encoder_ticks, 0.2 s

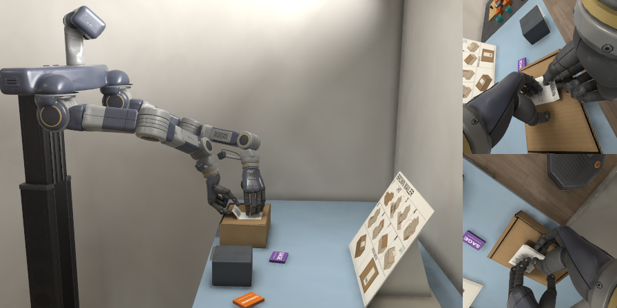R joints -5 83 -113 65 69 -61 -101, 575 55 960, 86 4 -51, -50 -3 -86, 14, tips 16 32 124, 24 62 125, 6 61 125, -10 41 66, -21 39 60. L joints 15 67 -69 43 79 -69 -51, 617 90 951, -6 18 -98, -32 93 19, 50, tips 15 -14 124, 21 -79 125, 4 -80 125, -13 -80 122, -27 -82 109. Torso joints 691. Base. Camera 918 -1586 1486, -21 96 -20, 98 21 -1
1986,2996,766,2784,2835,1360,895,14,16,32,124,24,62,125,6,61,125,-10,41,66,-21,39,60,2224,2809,1259,2536,2950,1265,1469,50,15,-14,124,21,-79,125,4,-80,125,-13,-80,122,-27,-82,109,691,0,0,2048

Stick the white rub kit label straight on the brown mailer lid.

1994,2993,758,2797,2822,1364,909,18,16,32,124,24,62,125,6,70,127,-10,41,66,-21,39,60,2219,2809,1256,2527,2948,1263,1466,50,15,-15,124,21,-78,126,4,-80,125,-13,-80,122,-27,-82,109,690,0,0,2048
